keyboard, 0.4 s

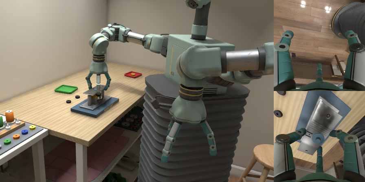R -169 452 1200, 0 100 0, 92 0 -39, 67, tips 0 -48 147, 33 20 146, -33 20 146. L 152 379 596, 0 100 0, -29 0 96, 142, tips 0 82 147, 71 -41 147, -71 -41 147. Base. Camera 555, 2 35 94, 100 -6 0

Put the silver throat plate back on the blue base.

R> f7 x15
